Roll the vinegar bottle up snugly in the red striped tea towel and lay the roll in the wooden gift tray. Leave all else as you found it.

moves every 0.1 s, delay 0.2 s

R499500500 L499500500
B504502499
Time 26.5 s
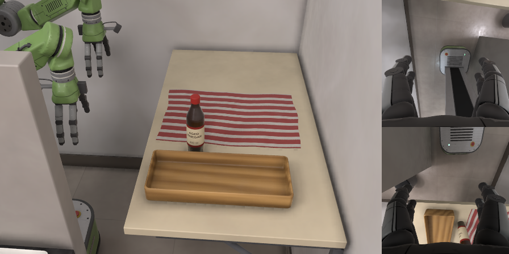C538 R408672473500600500501500600126t518426647i518574647m482574647r482426647e336635467 L412667554500600500499500400126t518574647i518426647m482426647r482574647e341632567

B513506498
B525513496
L504501502 B537519494
B547523492
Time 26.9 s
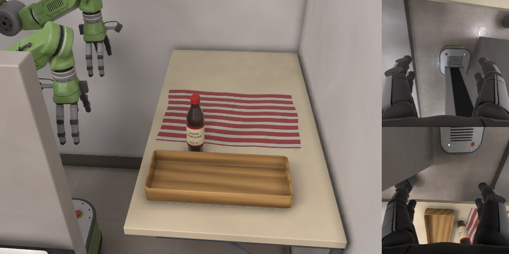C538 R411671474501600500502499600126t518426647i518574647m482574647r482426647e341635470 L415666555501600500499500400126t518574647i518426647m482426647r482574647e346632569

B553526491
B555528491
B555527491
B551525491
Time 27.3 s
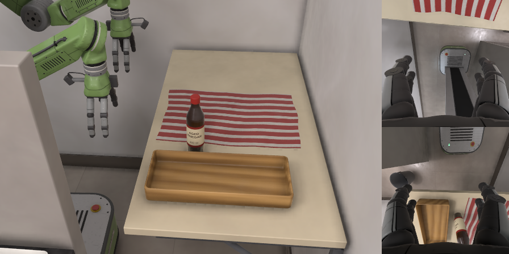C538 R431672482500600500504500600126t518426647i518574647m482574647r482426647e356635477 L437667563500600500496500400126t518574647i518426647m482426647r482574647e363632576

B544521492
B534517494
B522511496
B510505498
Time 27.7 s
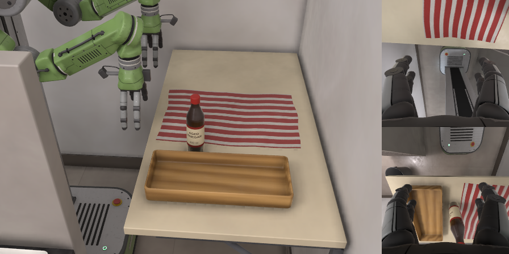C538 R453672490500600500506500600126t518426647i518574647m482574647r482426647e379635488 L460667570499600500494500400126t518574647i518426647m482426647r482574647e390631587

hold
hold
hold
R502500500
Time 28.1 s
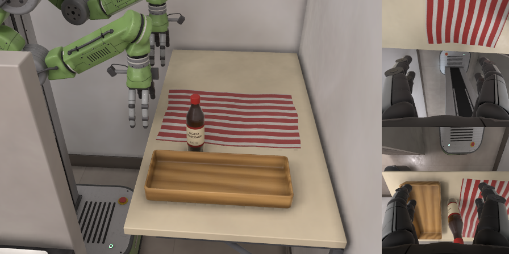C538 R454672491500600500507500600126t518426647i518574647m482574647r482426647e381635489 L462667571500600500493500400126t518574647i518426647m482426647r482574647e392631588

hold
hold
hold
hold
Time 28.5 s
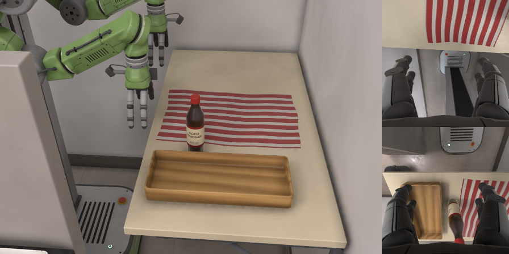C538 R454672490500600500507500600126t518426647i518574647m482574647r482426647e382635489 L462667571500600500493500400126t518574647i518426647m482426647r482574647e392631588

hold
hold
R500501501498497499500t500505500i500495500m500495500r500505500 L499501501500498500500t500495500i500505500m500505500r500495500
R501502503496493497500t500510500i500490500m500490500r500510500 L498503502500495500500t500489500i500511500m500511500r500489500
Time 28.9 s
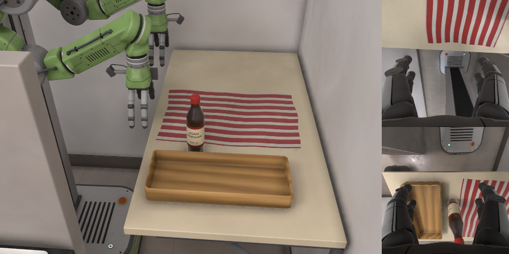C538 R454672490500600500507500600126t518426647i518574647m482574647r482426647e382635489 L462667571500600500493500400126t518574647i518426647m482426647r482574647e393631588

R501503506493487494500t500512500i500489500m500489500r500511500 L496506503500491500500t500488500i500512500m500512500r500488500
R501504508490482493500t500510500i500489500m500489500r500511500 L494508504500487500500t500490500i500511500m500511500r500489500
R502506509486478492500t500507500i500489500m500489500r500511500 L491510506500484500500t500493500i500511500m500511500r500489500
R502507510483475491500t500505500i500489500m500489500r500511500 L490512507500482500500t500495500i500511500m500511500r500489500
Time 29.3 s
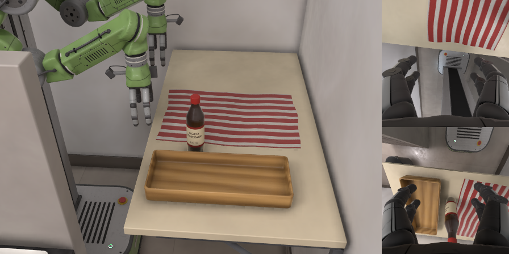C538 R455673492506600493493508599110t518437647i518563647m482563647r482437647e380637488 L461669572500600500503500400109t518563647i518437647m482437647r482563647e392633588

R503508511481473492500t500505500i500489500m500489500r500511500 L490513507500481500500t500495500i500511500m500511500r500489500e487508502
R504508511480473493500t500506500i500491500m500491500r500509500e495504493 L491513506500481500500t500494500i500511500m500511500r500489500e488506502
R504509511479474495500t500507500i500496500m500496500r500504500 L491513506500481500500t500493500i500511500m500511500r500489500
R504509511478475496500t500508500i500497500m500497500r500503500 L491513507500481500500t500492500i500511500m500511500r500489500
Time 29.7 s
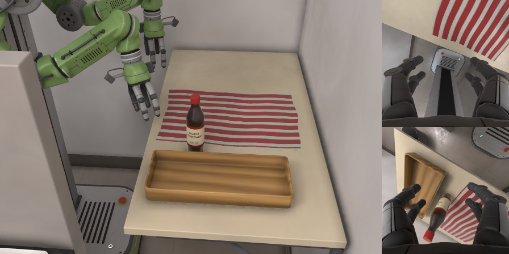C538 R457676496525592471457538582088t518446647i518549647m482549647r482451647e375642483 L457674575500600500533500405087t518554647i518452647m482452647r482548647e386638589

R506510511476476497500t500501500i500494500m500494500r500506500 L491513507500480500500t500491500i500512500m500512500r500488500
R507510511475476499500t500510499i500477497m500477497r500523497 L491513506501480500500t500491500i500512500m500512500r500488500
R507511511474477500500t500501500i500500499m500500499r500500499 L491513506501481500500t500491500i500512500m500512500r500488500
R507511511473479501500t500502500i500505500m500505500r500495500 L491513507500481500500t500491500i500512500m500512500r500488500
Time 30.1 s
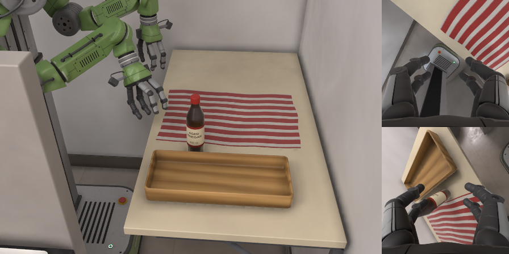C538 R460680500540579455437560550077t518451647i518544647m482544647r482456647e376643480 L454679577500600500555500417066t518545647i518463647m482463647r482537647e383642589

R508511511472481502500t500498500i500512501m500512501r500488501 L491513507500481500500t500488500i500506500m500506500r500494500e489506500
R510511511471482504500e508501505 L491512506500481500500t500488500i500505500m500505500r500495500e489504500
R511513511469483505500 L491512506500481500500t500488500
R511513510468485506500 L491513507500481500500t500493498i500513497m500513497r500487497
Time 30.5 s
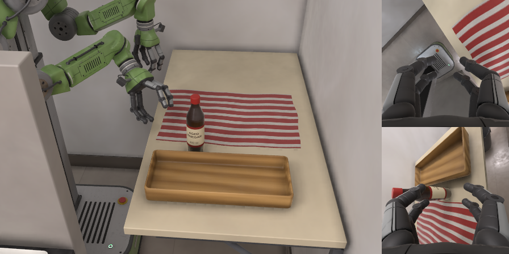C538 R464684504554559440427568502075t518454647i518545647m482545647r482455647e381644481 L450685580500600500576500435042t518533647i518475647m482475647r482525647e379646590

R512513510468487506500 L491513507500481500500t500498500i500501500m500501500r500499500
R513514509467489507500 L491513507500481500500t500498500i500499500m500499500r500501500
R515515509466491508500 L491513506500481500500
R515515509467492509500 L491513506500481500500
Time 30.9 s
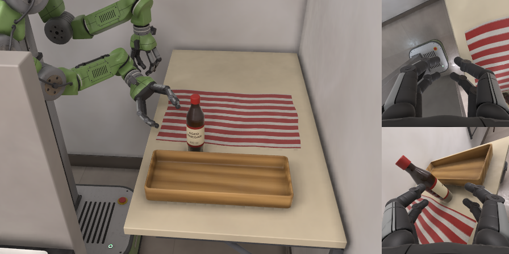C538 R470689508563534430425550457076t518454647i518546647m482546647r482454647e387646489 L447690583500600500591500459027t518524646i518481646m482481646r482519646e374650589

R514514508470494508500 L492511505500483500500
R512512506474496507500 L493509505500485500500
R509509504481498506500 L495507503500489500500
R506506502488499504500 L497505502500494500500
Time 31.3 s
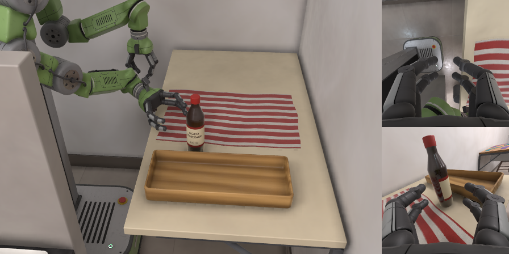C538 R476694511567508427426514434076t518454647i518546647m482546647r482454647e396649501 L444695586501600500599499485029t518523647i518477647m482477647r482523647e369653589

L498502500500497500500
hold
R499500499500500500500
hold
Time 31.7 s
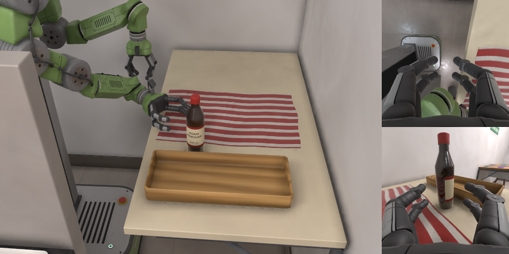C538 R479696512568500427427500432076t518454647i518546647m482546647r482454647e400650507 L443697586501600500600499494029t518523647i518477647m482477647r482523647e368654588

hold
R503499496
R507499492
R511499487
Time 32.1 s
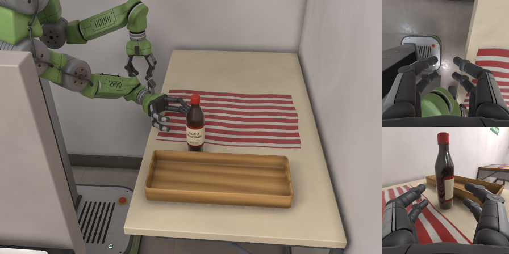C538 R479696512568500427427500432076t518454647i518546647m482546647r482454647e400650507 L442697586501600500600499494029t518523647i518477647m482477647r482523647e368654588

R515499483t500503500i500497500m500497500r500502500
R519499479t500504500i500495500m500495500r500505500
R521499478t500510499i500486499m500486499r500514499
R519499479t500502500i500497500m500497500r500503500
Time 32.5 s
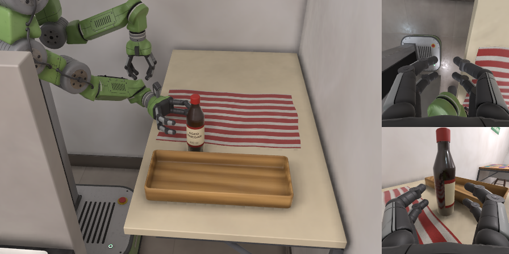C538 R486696505568500426426500432072t518456647i518544647m482544647r482456647e401651504 L442697586501600500600499494029t518523647i518477647m482477647r482523647e368654588

R515500483t500501500i500499500m500499500r500501500
R511500487t500504500i500497500m500497500r500502500
R507499492t500511500i500493500m500493500r500508500
R503499496t500508500r500507500
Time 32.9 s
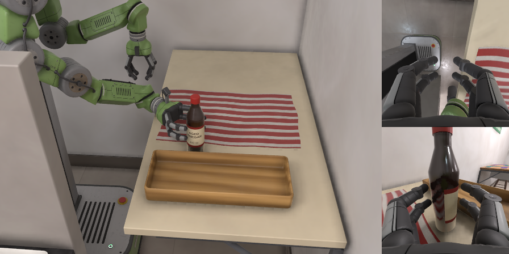C538 R492696497568500426426500432062t518460646i518538647m482538647r482461647e402651502 L443697586501600500600499494029t518523647i518477647m482477647r482523647e368654588

Rt500507499i500488498m500488498r500513498
Rt500518495i500471491m500471491r500528492
Rt500529490i500457482m500457482r500543483
Rr500543482
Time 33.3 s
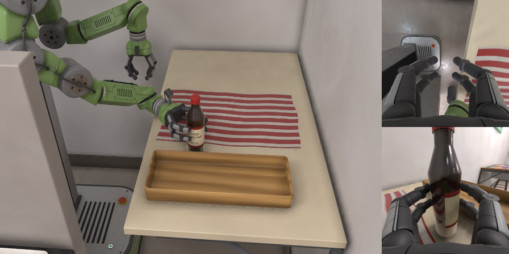C538 R493695496568500427427500432053t518465647i518534647m482534647r482466647e403651502 L443697586501600500600499494029t518523647i518477647m482477647r482523647e368654588

Rt500529490
Ri500460484m500460484
R498499500t500528490
Rr500541483
hold
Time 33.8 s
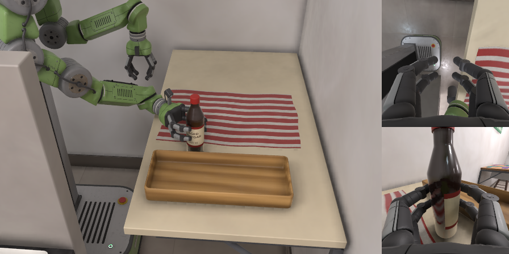C538 R493695496568500427427500432049t518467646i518532646m482532646r482467646e402651502 L443697586500600500600499494029t518523647i518477647m482477647r482523647e368654588

R499499500
hold
R499497500
R499493500
R499487501501500500500
R499481501
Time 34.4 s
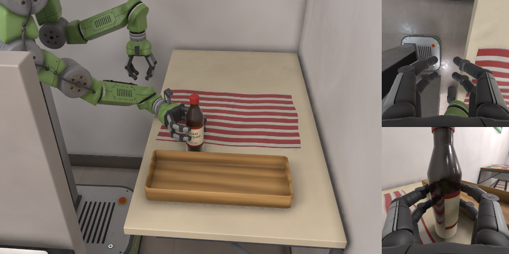C538 R493695496568500427427500432049t518467646i518532646m482532646r482467646e402651502 L443697586500600500600500494029t518523647i518477647m482477647r482523647e368654588

R497478503504501501500
R495481506507503502500
R494486510510505503500
R493492513513506505500
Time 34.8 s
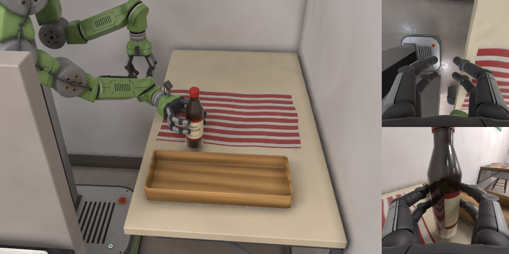C538 R492687498567506426425503433049t518467646i518532646m482532646r482467646e399649499 L443697586500600500600500494029t518523647i518477647m482477647r482523647e368654588

R492497514515506506500
R491500515515506506500
R491500515516507505500
R491499515516507506500
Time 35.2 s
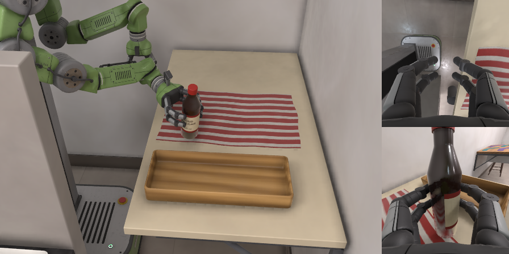C538 R490687503560523423420509440049t518467646i518532646m482532646r482467646e399646500 L443697586500600500600500494029t518523647i518477647m482477647r482523647e368654588

R491499514516507506500
R491500514516507506500
R492500514516507506500
R492500514516507506500
